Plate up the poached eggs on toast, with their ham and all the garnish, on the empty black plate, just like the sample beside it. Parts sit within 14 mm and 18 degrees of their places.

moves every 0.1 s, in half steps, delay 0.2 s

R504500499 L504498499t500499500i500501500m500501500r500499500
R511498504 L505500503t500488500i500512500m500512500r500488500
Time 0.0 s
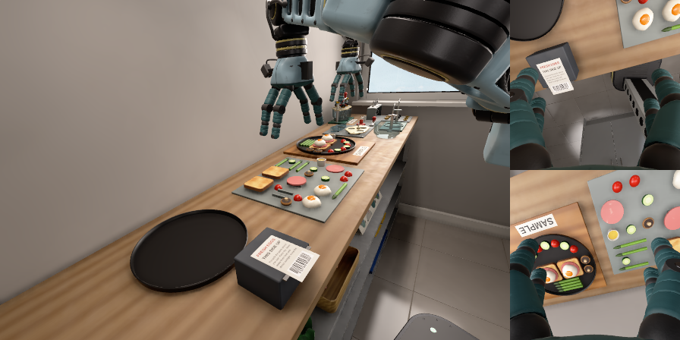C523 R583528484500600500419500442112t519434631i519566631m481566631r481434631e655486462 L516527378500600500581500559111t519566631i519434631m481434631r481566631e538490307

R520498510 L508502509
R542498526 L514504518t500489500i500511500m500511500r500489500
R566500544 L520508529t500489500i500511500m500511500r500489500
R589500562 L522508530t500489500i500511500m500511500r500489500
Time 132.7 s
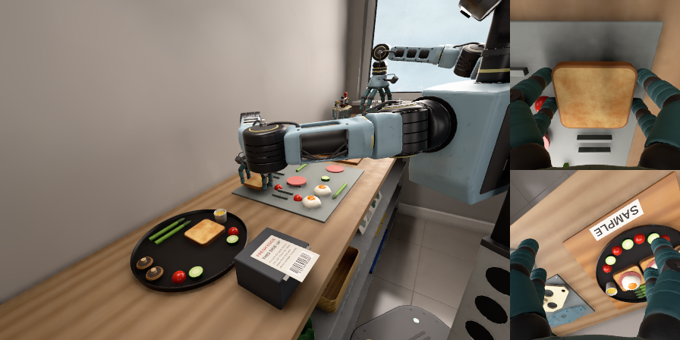C523 R631548524500600500406500465112t519434631i519566631m481566631r481434631e687507474 L490591446500600500421500562082t519549631i519450632m481450632r481549632e500536369

L449460418
L437478398
L430490389
L429496385498498500500i500503500
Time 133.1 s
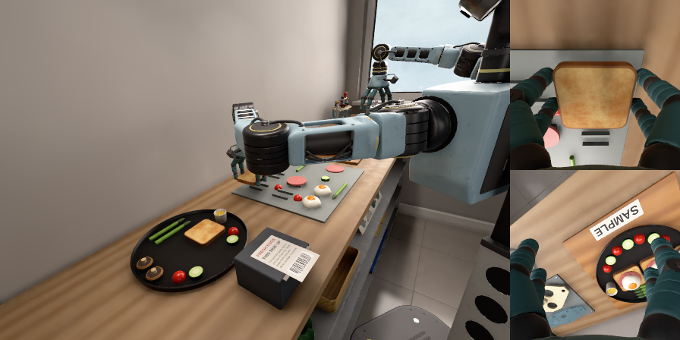C523 R631548524500600500406500465112t519434631i519566631m481566631r481434631e687507474 L483583434500600501421499562080t519548631i519451632m481451632r481548632e501534359

L428498384
L429498385
L429498385i500503500
L429498385
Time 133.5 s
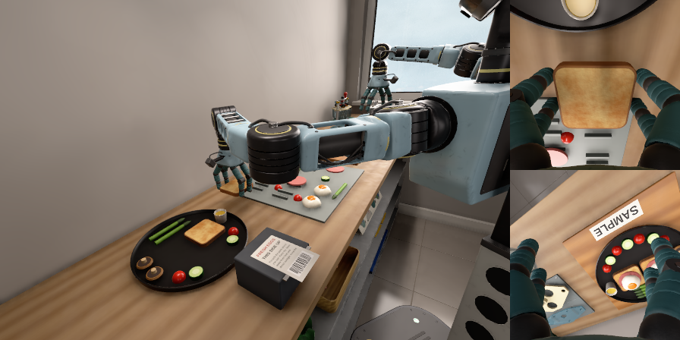C523 R631548524500600500406500465112t519434631i519566631m481566631r481434631e687507474 L470583415500600500421500561080t519548631i519452632m481452632r481548632e504532346

L428498384e516498458
L428498384e516502466
L429498385
L429498385
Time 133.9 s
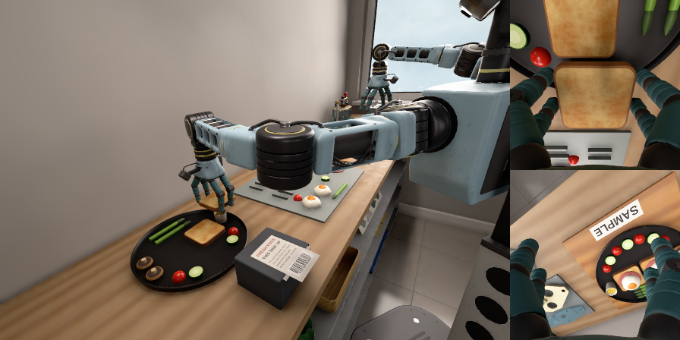C523 R631548524500600500406500465112t519434631i519566631m481566631r481434631e687507474 L457583396500600500421500561079t519548631i519452632m481452632r481548632e508531338

L429498385
L429500387
L435506395
L450524420r500497500
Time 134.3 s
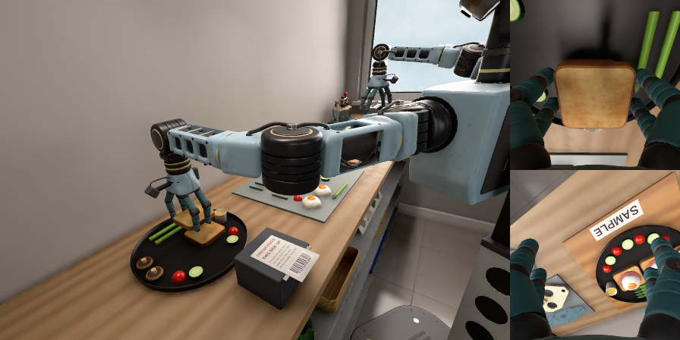C523 R631548524500600500406500465112t519434631i519566631m481566631r481434631e687507474 L444583376500600500421500561079t519548631i519452632m481452632r481547632e509530335

L469542447
L485556474
L496558491
L502550498
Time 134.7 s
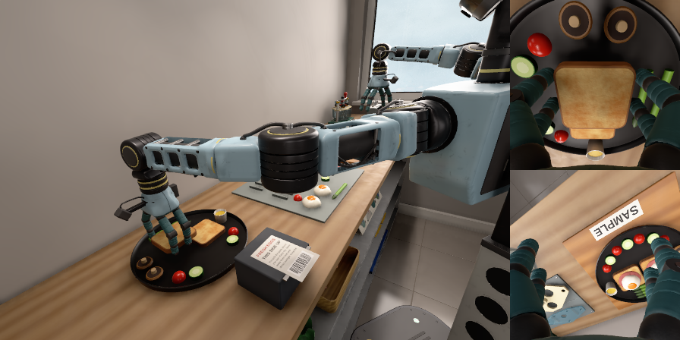C523 R631548524500600500406500465112t519434631i519566631m481566631r481434631e687507474 L437590365500600500421500561079t519548631i519452632m481452632r481547632e508531337

L502540500
L502524500
hold
hold
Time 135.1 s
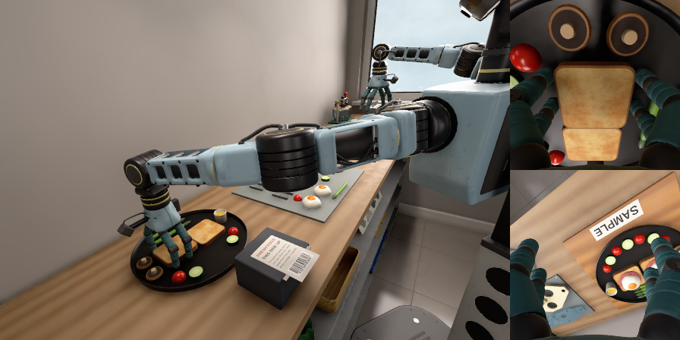C523 R631548524500600500406500465112t519434631i519566631m481566631r481434631e687507474 L436597365500600500421500561079t519547631i519452632m481452632r481547632e508531338

hold
Lt500499500i500501500m500501500r500499500
Lt500501500i500499500m500499500r500499500
Lt500502500i500498500m500498500r500502500
Lt500505500i500496500m500495500r500504500
Lt500506500i500494500m500494500r500507500
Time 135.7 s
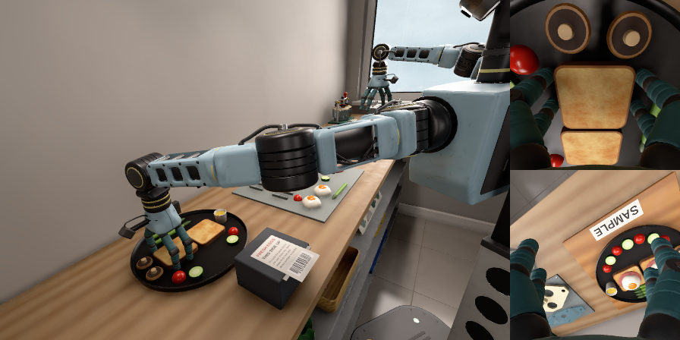C523 R631548524500600500406500465112t519434631i519566631m481566631r481434631e687507474 L436598365500600500421500561081t519548631i519451631m481451632r481548632e508531338

Lt500505500r500507500
hold
Lm500498500
L504490499r500501499
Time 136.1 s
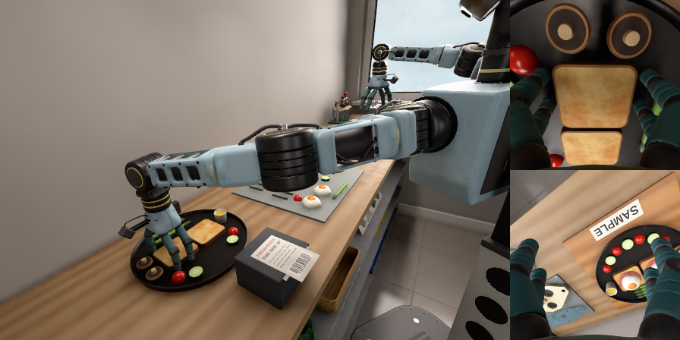C523 R631548524500600500406500465112t519434631i519566631m481566631r481434631e687507474 L436598365500600500421500561092t519554631i519446632m481446632r481554632e508531338

L504478499
L511458506500502500500
L524440518500506500500
L546438536500514500500e515498473
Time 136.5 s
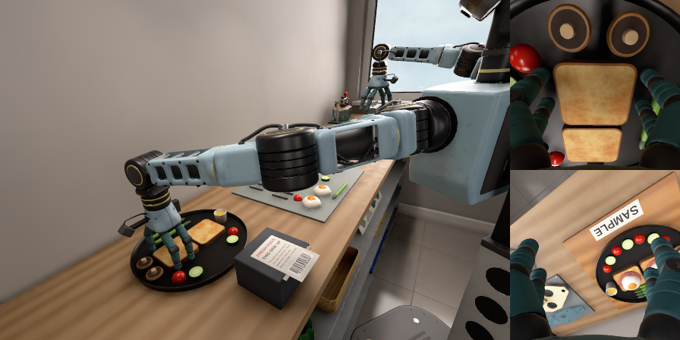C523 R631548524500600500406500465112t519434631i519566631m481566631r481434631e687507474 L437595365500600500421500561092t519554631i519446632m481445632r481555631e508531337

L572452557500524498500e520500468
L594472575500530498500
L606488585500534498500
L611496590502536498500
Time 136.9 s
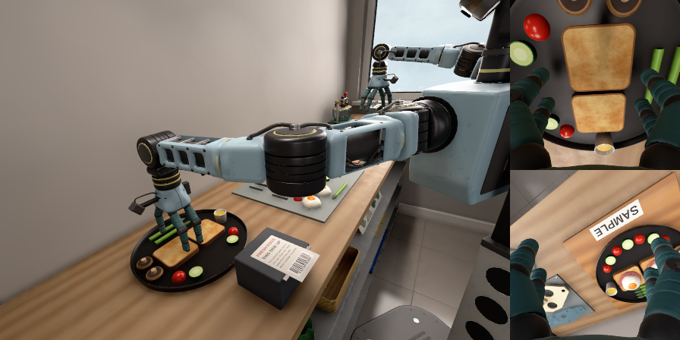C523 R631548524500600500406500465112t519434631i519566631m481566631r481434631e687507474 L447586374499600499428500570092t519554631i519445632m481445632r481555631e511530332

L614500592502538498500
L616500592502538498500e502502498
L616500592502538498500e495508505
L616498592502538498500
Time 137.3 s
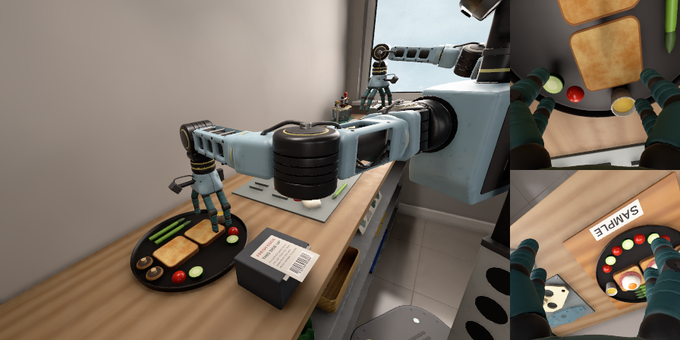C523 R631548524500600500406500465112t519434631i519566631m481566631r481434631e687507474 L465586389499600499445500583092t519554631i519445632m481445632r481555631e513529329

L616500592502538498500
L616500592502538498500
L614500592502536498500
L614500592502536498500
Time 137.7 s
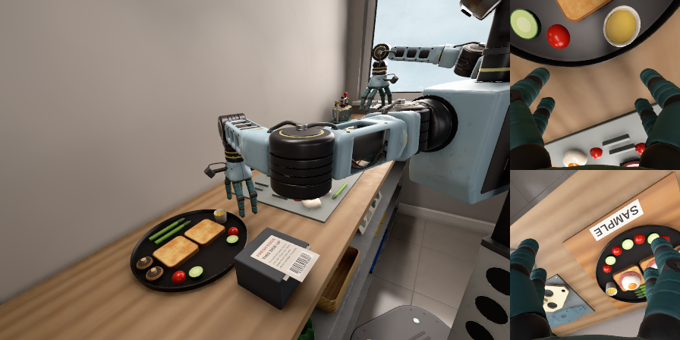C523 R631548524500600500406500465112t519434631i519566631m481566631r481434631e687506474 L484586404499600499465500593092t519554631i519445632m481445632r481555631e511530332

L614500592502538498500
L616500592500538498500
L616500592500538498500
L616500592502538498500
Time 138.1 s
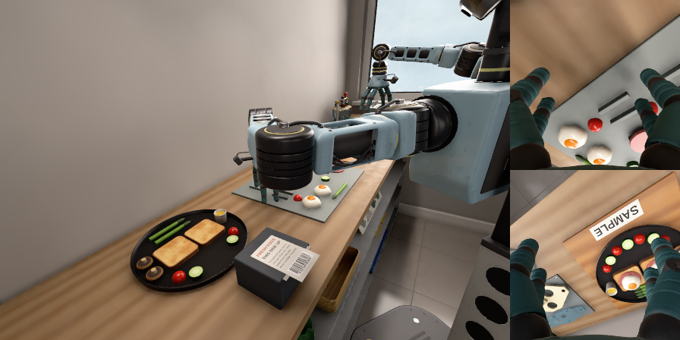C523 R631548524500600500406500465112t519434631i519566631m481566631r481434631e687506474 L503586420499600499486500599092t519554631i519445632m481445632r481555631e505531343

L613498590502538498500
L613498590502536498500
L613498590502536498500e491512630
L613500590502536498500
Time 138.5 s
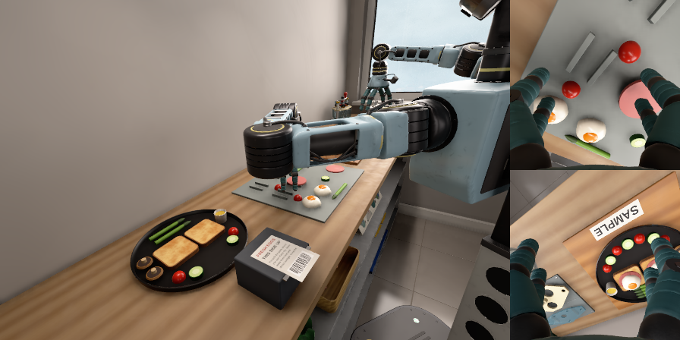C523 R631548524500600500406500465112t519434631i519566631m481566631r481434631e687506474 L522586435499600499508501600092t519554631i519445632m481445632r481555631e501534362

L613498590502538500500
L613498590500538500500
L613498590502538500500
L611500590502536500500
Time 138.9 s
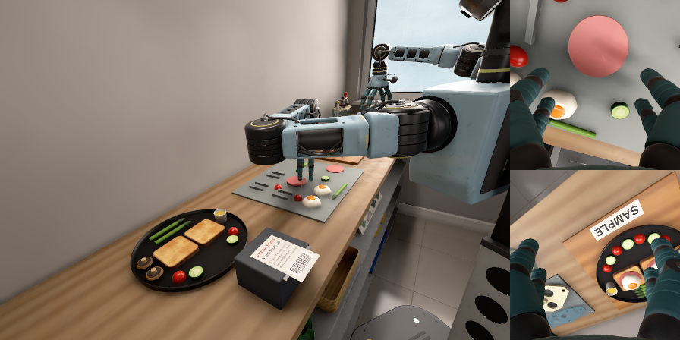C523 R631548524500600500406500465112t519434631i519566631m481566631r481434631e687507474 L541586450500600499529501596092t519554631i519445632m481445632r481555631e502536385

L609500587502536498500
L604502584502534498500
L598502577502532500500
L582504566502526500500
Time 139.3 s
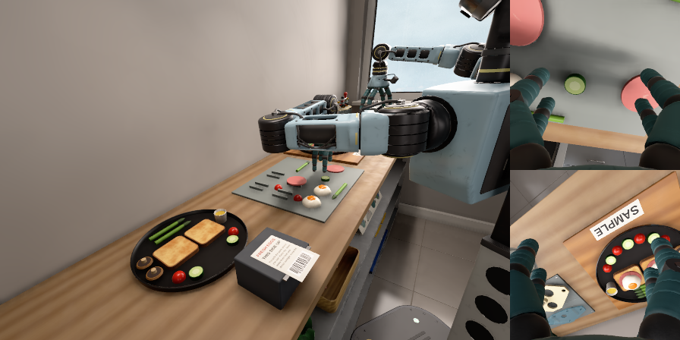C523 R631548524500600500406500465112t519434631i519566631m481566631r481434631e687506474 L560586465500600499549501587092t519554631i519445632m481445632r481555631e512537407

L562502547502520500500
L538502529502512500500
hold
hold
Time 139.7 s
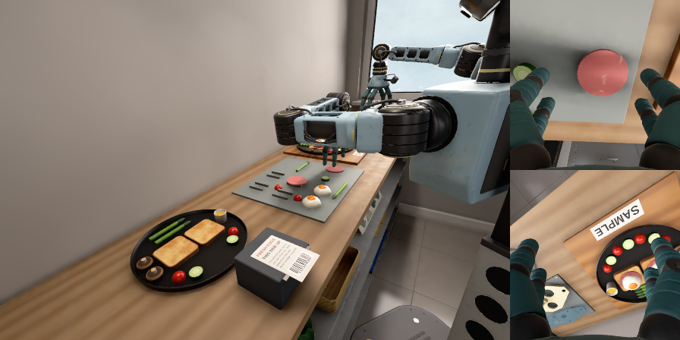C523 R631548524500600500406500465112t519434631i519566631m481566631r481434631e687506474 L572587475500600499560501580092t519554631i519445632m481445632r481555631e521537418

L500500500
hold
hold
hold
hold
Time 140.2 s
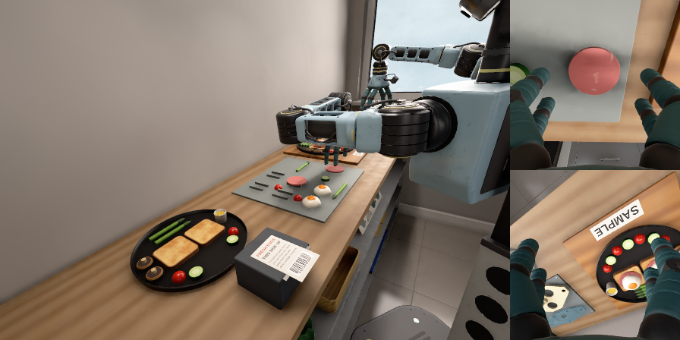C523 R631548524500600500406500465112t519434631i519566631m481566631r481434631e687506474 L573587476500600500560501580092t519554631i519445632m481445632r481555631e522537419

L497500496
hold
hold
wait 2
L500508498t500496499i500504499m500509499r500494500
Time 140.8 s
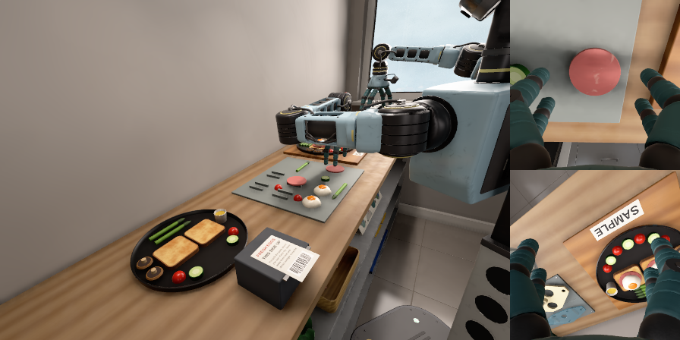C523 R631548524500600500406500465112t519434631i519566631m481566631r481434631e687506474 L572587476500600500560501580092t519554631i519445632m481445632r481555631e522538418

L500518498500502500500
L499534496t500496500i500504500m500503500
L499544496502502498500t500495500i500505500m500503500r500494500
L500544498m500504501r500496501
L500536498502502500500t500493500i500510501m500511500r500491501
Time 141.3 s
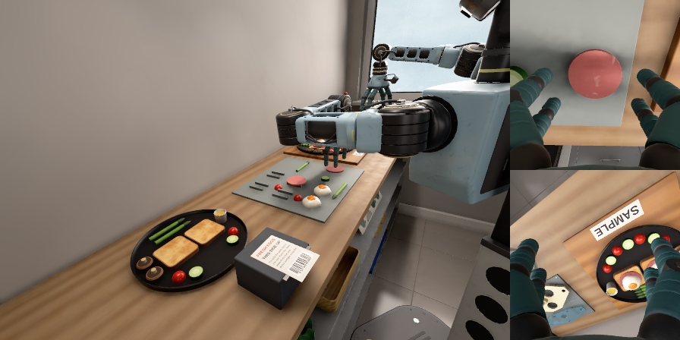C523 R631548524500600500406500465112t519434631i519566631m481566631r481434631e687506474 L572591476500600499561501579084t519550631i519449631m481451631r481550631e522540418

L500520498t500498500i500503500m500502500r500497500
Li500501500m500498500r500500499
Lt500502500i500498499
Li500498500r500502500
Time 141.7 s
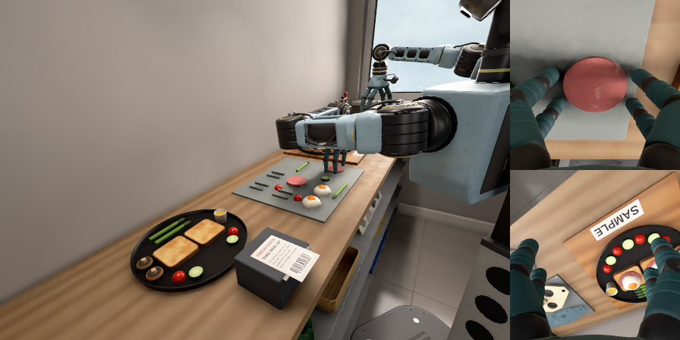C523 R631548524500600500406500465112t519434631i519566631m481566631r481434631e687506474 L572597476500600500562500579072t519544631i519456631m481457632r481544631e522542418

Li500499500m500499499
hold
Lt500495500i500505500m500504499r500495500
Lm500505500
Lt500495500i500505500m500506500r500495500
Lt500495500i500505500m500506500r500495500
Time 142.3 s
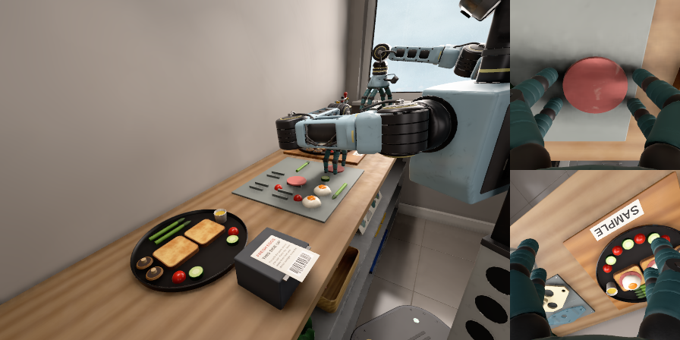C523 R631548524500600500406500465112t519434631i519566631m481566631r481434631e687506474 L572597475500600500562500579071t519544631i519456631m481456631r481544631e521542418

Lt500495500i500505500m500505500r500495500
Lt500495500i500505500m500505500r500495500
Lt500495500i500505500m500505500r500495500
Lt500499500i500501500m500501500r500499500
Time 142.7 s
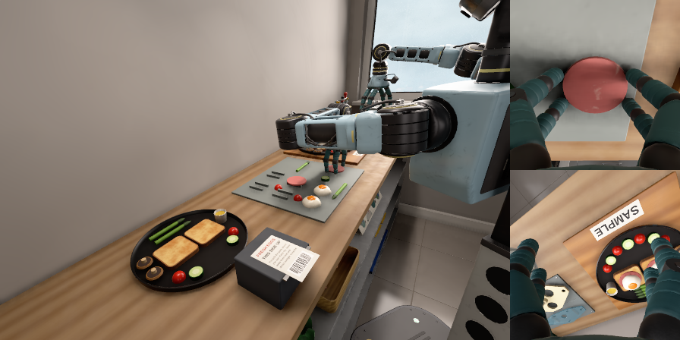C523 R631548524500600500406500465112t519434631i519566631m481566631r481434631e687506474 L572597475500600500562500579059t519537631i519462631m481462631r481538631e521542418

Lt500499500i500503500m500503500r500498500
hold
L503500493
L507500484i500502500
L517500470
L525498452
L531498441e490498490
